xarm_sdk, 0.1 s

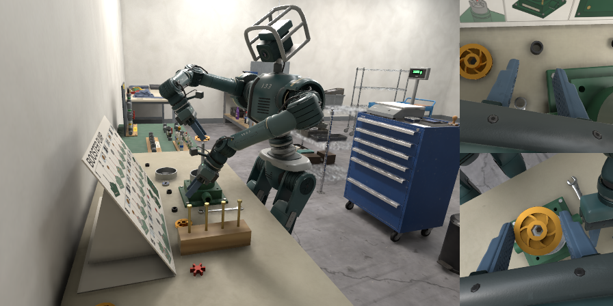R 412 83 258, -54 23 -81, 40 92 0, 55. L 499 188 82, 54 -25 -81, -42 -91 0, 42. Base. Camera 819 1100 523, -44 -85 -29, -89 45 4
right.set_servo_cartesian([412.3, 82.9, 257.5, -179.7, -36.0, 156.1])
right.set_gripper_position(425)
left.set_servo_cartesian([499.4, 187.5, 82.2, -179.7, -36.4, -25.0])
left.set_gripper_position(326)
base.move(0.0, 0.0, 0.0)

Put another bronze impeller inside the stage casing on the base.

right.set_servo_cartesian([412.3, 82.9, 249.5, -180.2, -35.8, 156.4])
right.set_gripper_position(348)
left.set_servo_cartesian([506.9, 184.5, 74.3, -180.2, -36.1, -26.2])
base.move(-0.1, 0.0, 0.0)
